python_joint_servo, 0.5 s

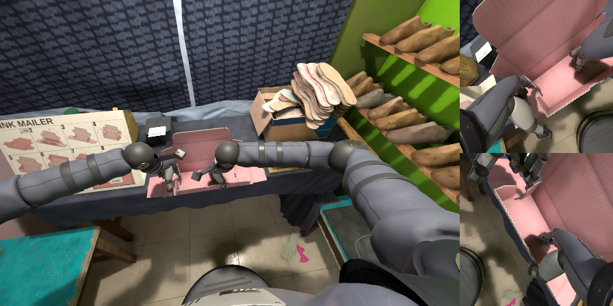R joints 63 27 -87 103 48 -75 53, 463 -36 782, -26 -16 -95, 86 41 -30, 64, tips 19 29 119, 21 105 124, 2 110 122, -12 107 122, -28 104 102. L joints 68 44 -89 108 55 -68 67, 485 132 810, -30 -8 -95, -95 9 30, 72, tips 15 12 123, 14 -105 124, 6 -43 74, -10 -40 66, -21 -39 60. Torso joints 667. Base. Head -10 50. Camera 123 -13 1375, 64 -11 -76, -17 -98 0
right.servo_j([1.100, 0.471, -1.527, 1.792, 0.840, -1.308, 0.920])
right.gripper.move(0.064)
right.move_thumb(0.019, 0.029, 0.119)
right.move_index(0.021, 0.105, 0.124)
right.move_middle(0.002, 0.110, 0.122)
right.move_ring(-0.012, 0.107, 0.122)
right.move_little(-0.028, 0.104, 0.102)
left.servo_j([1.195, 0.775, -1.554, 1.889, 0.967, -1.179, 1.162])
left.gripper.move(0.072)
left.move_thumb(0.015, 0.012, 0.123)
left.move_index(0.014, -0.105, 0.124)
left.move_middle(0.006, -0.043, 0.074)
left.move_ring(-0.010, -0.040, 0.066)
left.move_little(-0.021, -0.039, 0.060)
torso.move(0.667)
base.move(0.000, 0.000, 0.000)
head.move(-0.176, 0.872)

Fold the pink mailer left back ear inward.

right.servo_j([1.094, 0.458, -1.534, 1.751, 0.889, -1.314, 0.889])
right.gripper.move(0.062)
right.move_thumb(0.018, 0.030, 0.119)
right.move_index(0.021, 0.106, 0.124)
right.move_middle(0.004, 0.109, 0.124)
left.servo_j([1.227, 0.577, -1.587, 1.766, 0.892, -1.323, 1.304])
left.gripper.move(0.071)
left.move_index(0.016, -0.105, 0.124)
